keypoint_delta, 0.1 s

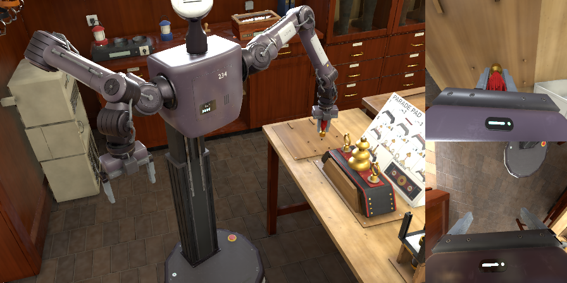R -265 653 753, 0 100 0, 81 0 59, 110. L 457 999 1500, 0 100 0, 100 0 -3, 28. Base. Camera 1061, -4 57 82, 100 7 0

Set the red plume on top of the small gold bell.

R499500500501500500501500500 L503466488471499503528500499 B500500500
